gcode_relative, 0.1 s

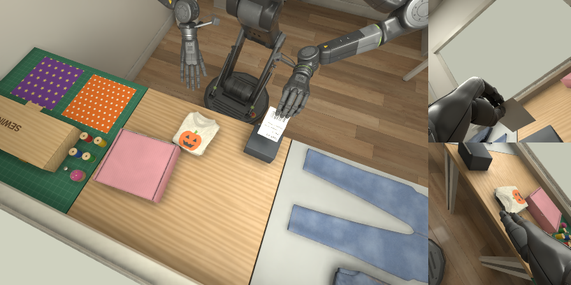R 372 -55 103, -14 -9 -99, 82 54 -17, 29, tips 55 104 74, 27 143 96, 5 153 102, -17 145 98, -40 123 85. L 453 351 214, 78 8 -61, -61 -7 -79, 0, tips 15 -43 123, 21 -54 125, 4 -55 125, -12 -52 121, -28 -52 109. Base. Camera 845 351 779, -30 -21 -93, -54 84 -1

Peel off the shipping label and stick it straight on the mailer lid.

T1 G91 G1 X-2.3 Y0.0 Z1.0 A0.0 B-0.1 C0.0 S29.0
T2 G91 G1 X-2.6 Y0.0 Z1.2
M100 (base) 5.7 0.0 0.0
